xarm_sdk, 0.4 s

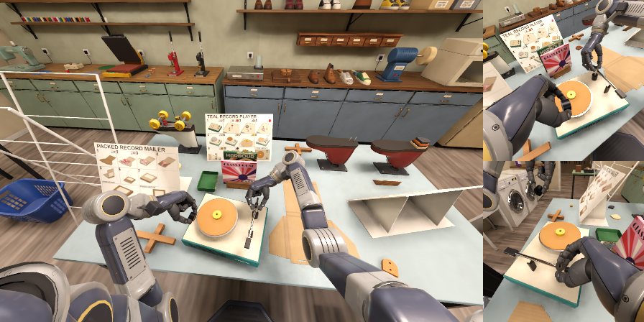R 475 -23 145, -57 10 -82, 16 99 0, 16, tips 15 30 125, 24 61 126, 6 61 125, -10 43 56, -22 42 51. L 364 194 238, -10 -41 -91, -97 23 1, 9, tips 15 -31 124, 15 -65 125, 7 -45 63, -10 -43 55, -22 -42 50. Base. Camera 116 7 737, 72 6 -69, 8 -100 0
right.set_servo_cartesian([475.2, -23.2, 144.7, 179.7, -35.1, 170.7])
right.set_gripper_position(142)
right.move_thumb(15.3, 30.0, 124.6)
right.move_index(23.7, 60.7, 125.7)
right.move_middle(6.0, 61.4, 124.5)
right.move_ring(-10.0, 43.1, 56.1)
right.move_little(-22.0, 42.0, 50.9)
left.set_servo_cartesian([364.3, 194.2, 238.4, 179.6, -25.1, -103.2])
left.set_gripper_position(82)
left.move_thumb(15.4, -30.5, 123.8)
left.move_index(15.0, -64.9, 124.7)
left.move_middle(6.8, -44.6, 62.8)
left.move_ring(-9.7, -43.1, 55.5)
left.move_little(-21.7, -41.6, 50.5)
base.move(0.0, 0.0, 0.0)

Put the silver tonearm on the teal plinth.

right.set_servo_cartesian([474.5, -23.4, 138.2, 179.7, -35.1, 170.7])
right.set_gripper_position(10)
right.move_thumb(19.8, 52.7, 117.4)
right.move_index(21.0, 46.2, 119.9)
right.move_middle(6.2, 52.9, 120.6)
right.move_ring(-10.1, 43.3, 56.1)
right.move_little(-21.7, 42.1, 50.8)
left.set_servo_cartesian([364.2, 194.1, 238.6, 179.6, -25.1, -103.2])
left.set_gripper_position(0)
left.move_thumb(17.4, -47.8, 118.6)
left.move_index(18.4, -47.5, 118.5)
left.move_middle(6.7, -44.1, 63.5)
left.move_ring(-9.9, -42.9, 55.6)
left.move_little(-21.2, -41.2, 50.9)
base.move(0.1, 0.1, 0.0)
